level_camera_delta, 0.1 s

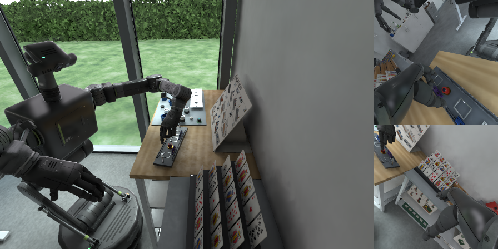R -298 422 323, 1 100 0, 99 -1 16, 96, tips 15 -12 123, 21 106 124, 4 106 125, -13 107 122, -28 104 102. L -102 570 759, 0 100 0, 56 0 83, 50, tips 15 -4 126, 21 -92 128, 5 -47 101, -10 -41 65, -22 -40 59. Base. Camera 654, -1 55 83, 100 3 0

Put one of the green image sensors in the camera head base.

R500500500 L500500500500500500521t500516497i494487496m501504475r500500501l500500500 B500500500
